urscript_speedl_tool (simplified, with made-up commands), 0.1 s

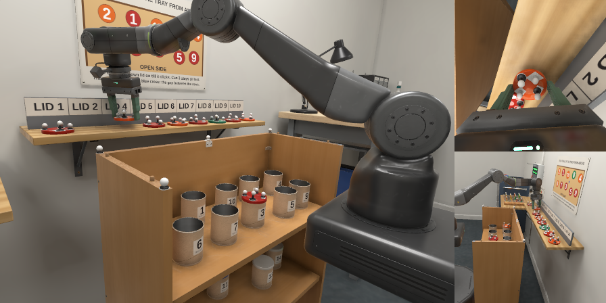R -326 91 864, 4 99 16, -96 0 27, 70. Base. Camera 390, 1 22 98, 100 -4 0

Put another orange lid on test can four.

speedl(in_tool([-0.045, -0.153, -0.100, 0.00, 0.00, 0.00]), a=5)
rq_move(102)
set_base([0.000, 0.000, 0.00])
